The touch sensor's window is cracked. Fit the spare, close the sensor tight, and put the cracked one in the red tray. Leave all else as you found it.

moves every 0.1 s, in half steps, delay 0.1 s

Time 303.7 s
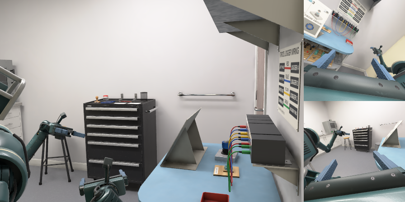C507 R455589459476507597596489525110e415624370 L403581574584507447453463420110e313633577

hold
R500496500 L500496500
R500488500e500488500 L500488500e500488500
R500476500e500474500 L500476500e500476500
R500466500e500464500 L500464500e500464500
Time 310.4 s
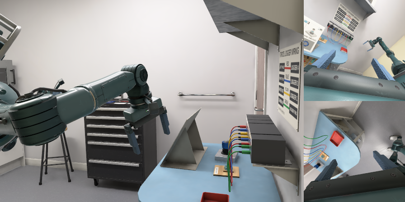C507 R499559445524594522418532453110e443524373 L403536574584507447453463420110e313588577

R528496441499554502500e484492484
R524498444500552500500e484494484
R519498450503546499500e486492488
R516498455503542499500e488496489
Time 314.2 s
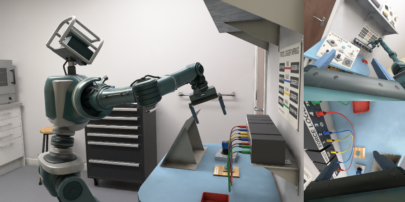C507 R566558545533594507406532514110e500522485 L451536688588507453458463417110e361588685

B556533505
B553532505
B551530505
B547528504
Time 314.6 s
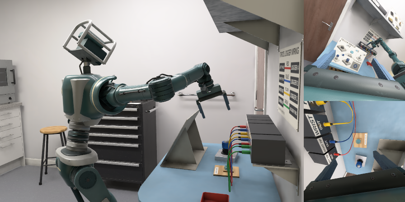C507 R577558568533594507406532512110e512522511 L459536710589507454459463416110e371588708

B543525504
B537522504
B533520503
B528517502
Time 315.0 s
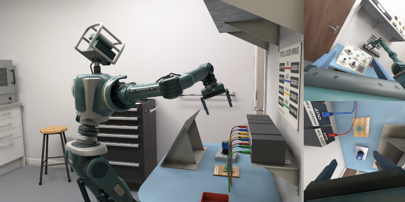C507 R586558591533594507406532511110e521522530 L467536731589507455461463416110e377588725

B523514502
B517510502
B512507501
hold
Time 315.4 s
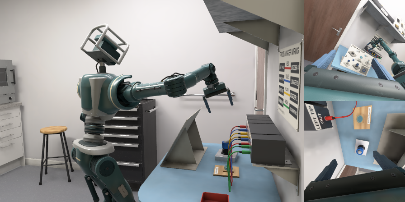C507 R589558599533594508406532511110e525522538 L470536740589507456461463416110e380588734

hold
hold
hold
hold
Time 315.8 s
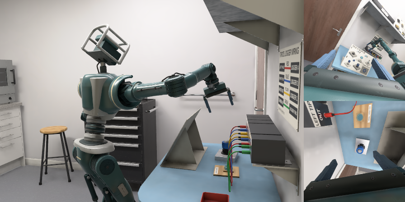C507 R590558600533594508406532511110e525522539 L470536740589507456461463416110e380588734

hold
hold
hold
E491501
E469503
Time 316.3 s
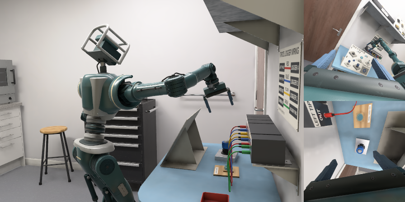C507 R590558600533594508406532511110e525522539 L470536740589507456461463416110e380588734

E437505
E403508
E375510
E358511
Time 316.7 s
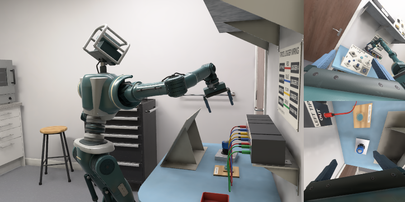C507 R590558600533594508406532511110e525522539 L470536740589507456461463416110e380588734

E355511
E365511
E386509
E418507
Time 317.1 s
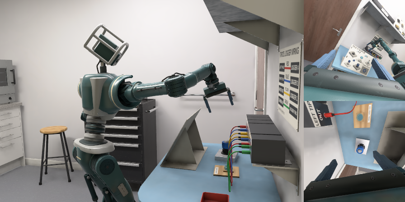C507 R590558600533594508406532511110e525522539 L470536740589507456461463416110e380588734

hold
hold
hold
hold
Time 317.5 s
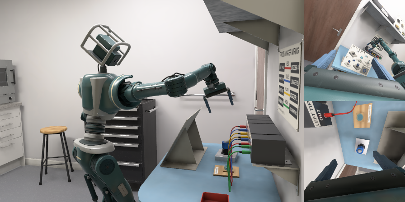C507 R590558600533594508406532511110e525522539 L470536740589507456461463416110e380588734

hold
hold
hold
R503516507499502507465
R509536516498502512500
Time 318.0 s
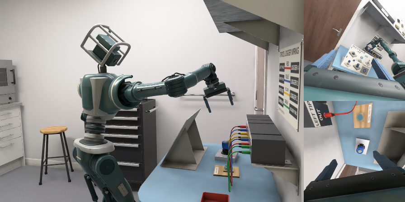C507 R590559600532595507406531511104e526522540 L470536740589507456461463416110e381588734

R519560529498502516500
R526576537498504516500
R528588542497504514500
R530594546497504514500
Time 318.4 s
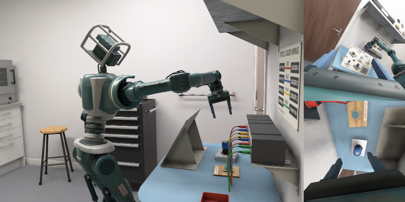C507 R595577609519598504403519513075e533519549 L470536740589507456461463416110e380588734

R530596546497502514500
R530596546497502514500
R529590544497504514500
R526582541497504514500
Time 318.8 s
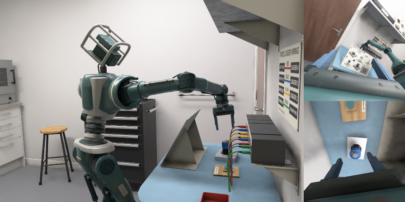C507 R601594617509600502402509515075e542522567 L470536740589507456461463416110e380588734

R519562531497502514500
R512542519497502514500
R506520510
hold
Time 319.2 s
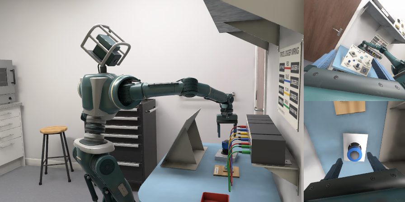C507 R604604622500600500401500517075e545528580 L470536740589507456461463416110e380588734

hold
hold
hold
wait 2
R500516500500500500489
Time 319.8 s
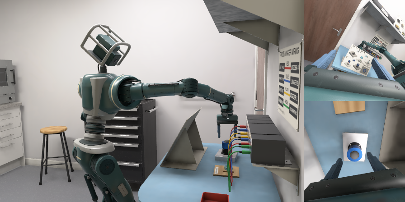C507 R604604622500600500401500517075e545528579 L470536740589507456461463416110e380588734

R501532502
R501544502
R501544502
R500542500
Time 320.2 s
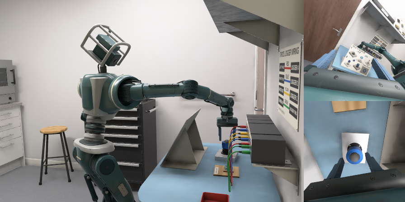C507 R604612622500600500401500517064e546532582 L470536740589507456461463416110e380588734

R501534502
R499520503
hold
hold
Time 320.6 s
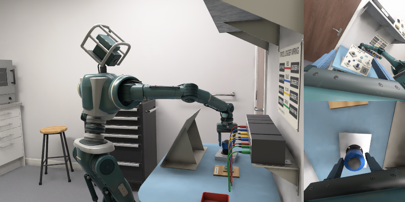C507 R604617623500600500401500516064e546535583 L470536740589507456461463416110e380588734

R501500497
R501500497500500500460
R500500500500500500460
R500500500500500500460
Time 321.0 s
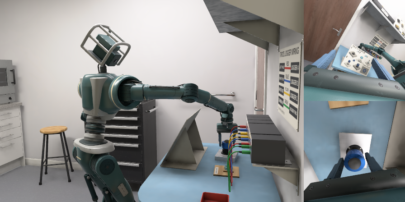C507 R604617622500600500401500517054e546535583 L470536740589507456461463416110e380588734

R500500500500500500460
R500500500500500500490
R500500500500500500490
R500500500500500500490
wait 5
R500500500500456500500
R500500500500412500500
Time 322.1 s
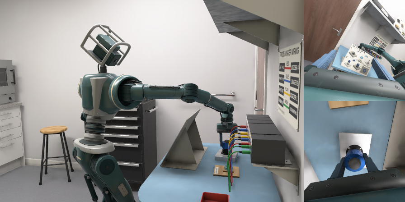C507 R604617622500600500401500514052e546535583 L470536740589507456461463416110e380588734

R500500500498390501500
R501500502498390501500
R501500502498388501500
R500500500498388501500
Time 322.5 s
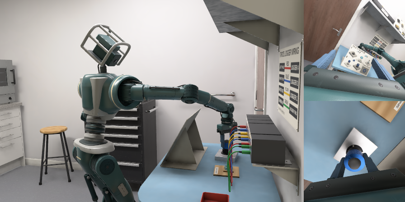C507 R604617622500600500426500433052e546536582 L470536740589507456461463416110e381588734

R498500501498388501500
R498500501498390501500
R498500501499390498500
R498500501499388498500
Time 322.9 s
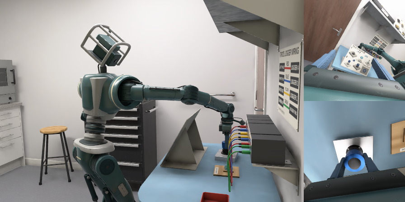C507 R604617623500600500498500400052e546537582 L470536740589507456461463416110e380588734

R497500499497390499500e500494500
R497500499497390499500
R497500499497388499500
R497500499497390499500
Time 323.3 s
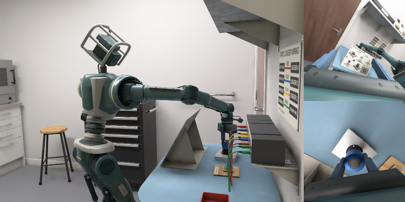C507 R604617623500600500562500422052e546537582 L470536740589507456461463416110e380588734

R497500497497388499500
R497500497499388498500
R497500497499390498500
R498500496499392498500
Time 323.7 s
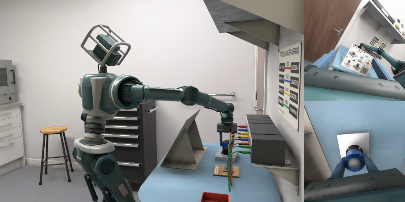C507 R604617623500600501600500492052e545538581 L470536740589507456461463416110e380588734

R498500496499390498500
R498500496499390498500
R498500496499390498500
R498500496499392498500
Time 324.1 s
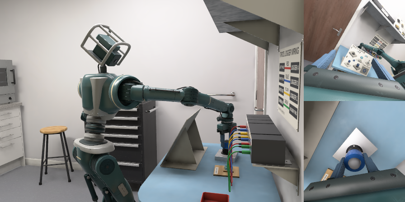C507 R604617623499600500568500573052e545539581 L470536740589507456461463416110e380588734

R500500496499390498500e498496494
R500500496499396498500
R500500496499434498500
hold
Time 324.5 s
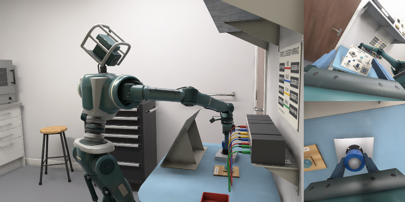C507 R603617623499600500510500599052e545539581 L470536740589507456461463416110e380588734

R501500497501496497500
hold
hold
R501500497500502500512
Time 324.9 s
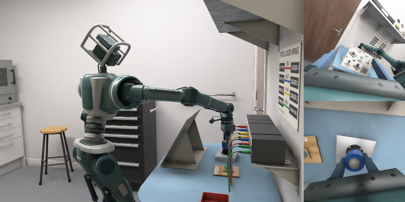C507 R603617623500600500505500600052e545539581 L470536740589507456461463416110e380588734

hold
hold
R500500500
R500500500501508497500
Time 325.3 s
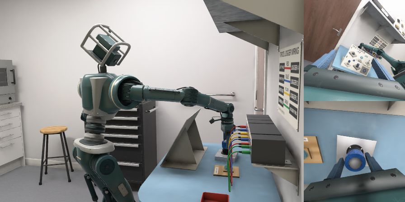C507 R603617622499600500506500600064e545539581 L470536740589507456461463416110e380588734

R500500500501544497500
R500500500500584500500
R501500502501606502500
R501500502501612502500
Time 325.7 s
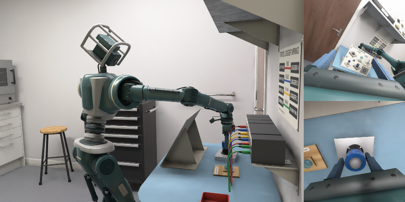C507 R603617622500600500544500590064e545539580 L470536740589507456461463416110e380588734

R500500500500612500500e501494502
R500500500500610500500
R500500500500610500500
R500500500500610500500
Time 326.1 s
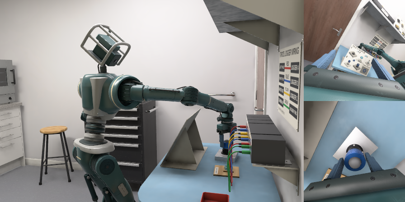C507 R604617623500600500596500529064e545539581 L470536740589507456461463416110e380588734

R500500500500608500500
R500500500500610500500
R502500499500610500500e499490503
R502498499500610500500
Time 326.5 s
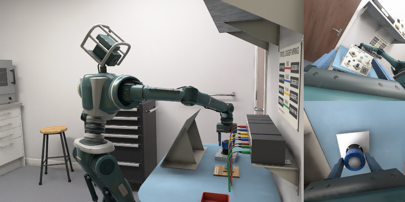C507 R603617622500600500588500452064e545538581 L470536740589507456461463416110e380588734

R500498500500612500500
R498500501500610500500
R500500500500610500500
R500500500500610500500
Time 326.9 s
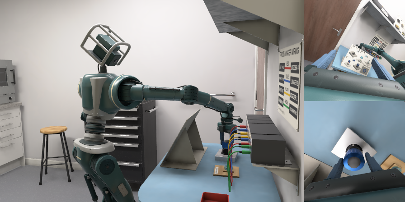C507 R604616622500600500526500403064e546537582 L470536740589507456461463416110e380588734

R500500500500610500500
R500500500500608500500
R500500500500610500500e502492506
R501500502500610500500
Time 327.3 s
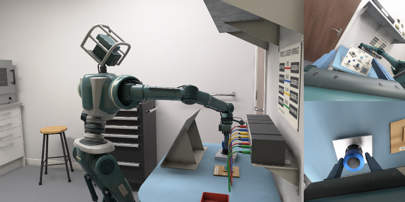C507 R604617622500600500440500420064e546536582 L470536740589507456461463416110e381588734

R501500502500610500500
R500500500500610500500
R500500500500610500500
R500500500500604500500
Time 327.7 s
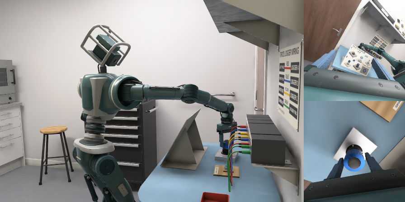C507 R604617622500600500401500488064e546535583 L470536740589507456461463416110e381588734

R500500500500564500500
R500500500500524500500
hold
R499500498500500500460
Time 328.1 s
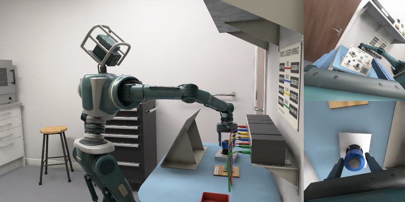C507 R604617623500600500401500517064e546535583 L470536740589507456461463416110e381588734

R499500498500500500460
R500500500500500500460
R500500500500500500460
R500500500500492500490
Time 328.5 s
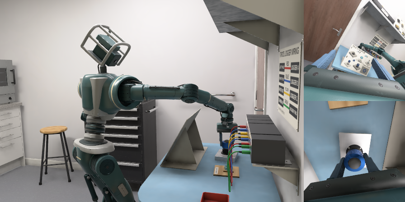C507 R604617622500600500401500517053e546535583 L470536740589507456461463416110e381588734

R500500500500454500490
R500500500500414500490
R498500501500394500500
R498500501500392500500e500496500
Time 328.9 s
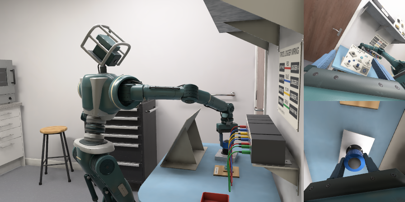C507 R604617622500600500403500476053e546536582 L470536740589507456461463416110e381588734

R498500501500390500500
R498500501500390500500
R498500501500388500500
R498500501499390498500
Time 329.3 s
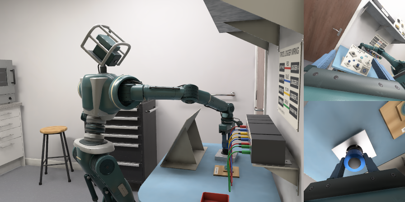C507 R604616623500600500459500409053e546536582 L470536740589507456461463416110e381588734

R497500499499390498500
R496500500500390500500
R496500500498388501500
R497500499498388501500
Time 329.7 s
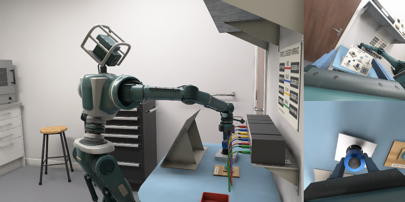C507 R604616623500600500537500407053e546537582 L470536740589507456461463416110e381588734

R497500499498390501500
R497500499498388501500
R497500497498390501500
R497500497499390498500e500496496
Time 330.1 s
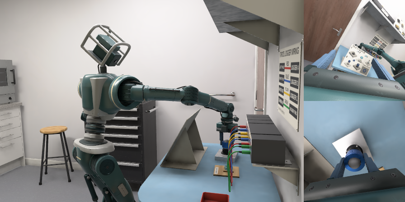C507 R604616623500600500593500463053e545538581 L470536740589507456461463416110e381588734

R499500498499392498500
R499500498497392499500
R499500498497388499500
R499500498499388498500
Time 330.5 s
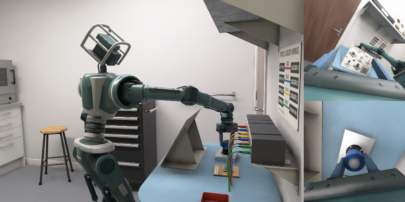C507 R604616623500600500591500540053e545538581 L470536740589507456461463416110e380588733

R499500498500390500500
R499500498500388500500
R500500500500390500500
R500500500500398500500
